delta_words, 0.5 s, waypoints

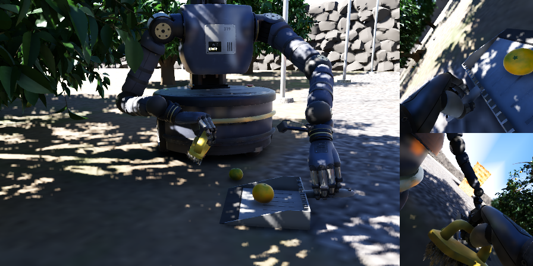R 33 278 1142, 48 85 -21, 81 -52 -28, 0, tips 14 40 124, 21 49 125, 4 49 124, -13 49 121, -28 62 109. L 312 360 884, 13 99 -4, 30 0 96, 17, tips 18 -30 125, 21 -62 125, 4 -61 125, -12 -60 120, -27 -59 109. Camera 409, 0 21 98, 100 1 0

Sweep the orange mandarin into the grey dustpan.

R right 19 down 28 tipnear 2 ccw 4 tipright 1t502511496i499489496m500499499r500499500l501499500 L right 78 down 1 away 25 tipaway 0 close 15t496486496i500509497m501503499r500501500l500500500
